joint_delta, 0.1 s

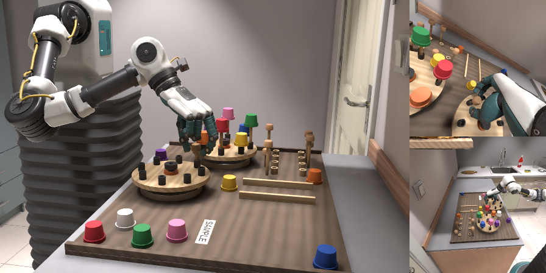R joints 12 49 115 32 -85 37, 475 -432 91, 3 1 -100, 94 -34 2, 32, tips 15 23 124, 24 71 125, 6 70 125, -10 41 59, -22 41 54. Torso joints 365. Base. Camera 664 -1267 350, -19 95 -26, 98 20 0

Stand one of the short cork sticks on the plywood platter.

R505490500489491492489t500507500i500495500m500496501r500499506l501499506 B500500500
